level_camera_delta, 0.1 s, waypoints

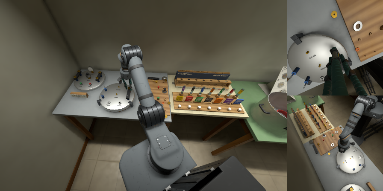R -127 722 672, 1 100 0, 99 -1 16, 33. Base. Head -28 51. Camera 832, 0 78 63, 100 0 0

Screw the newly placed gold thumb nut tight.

R500500500500417501501 B500500500 E502500
